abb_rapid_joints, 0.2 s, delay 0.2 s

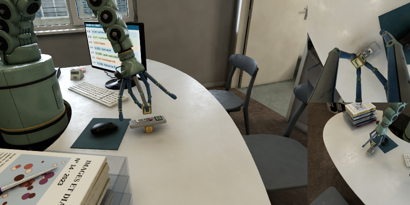R joints 30 15 1 25 -13 6 -106, 503 -297 842, 25 -20 -95, 8 98 -19, 35, tips 0 -23 191, 103 -34 189, 14 19 191, -14 19 191, -113 -37 186. Torso joints 121. Camera 360 -1006 1205, 22 88 -43, 96 -26 -4
MoveAbsJ [29.7,15.1,0.9,24.8,-13.0,5.8,-105.9], vmax, fine, tool0;
g_MoveTo 35.1;
Set_thumb [0.0,-23.2,191.2];
Set_index [103.4,-33.6,188.5];
Set_middle [14.1,19.5,190.9];
Set_ring [-14.1,19.4,191.0];
Set_little [-112.7,-36.6,185.7];
Set_torso [121.0];

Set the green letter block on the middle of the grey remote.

MoveAbsJ [29.3,15.1,1.7,24.7,-13.2,6.1,-106.7], vmax, fine, tool0;
g_MoveTo 20.2;
Set_thumb [0.0,-10.5,187.4];
Set_index [103.3,-33.9,188.4];
Set_middle [8.8,11.3,187.7];
Set_ring [-8.6,12.1,188.4];
Set_little [-119.6,-38.5,180.8];
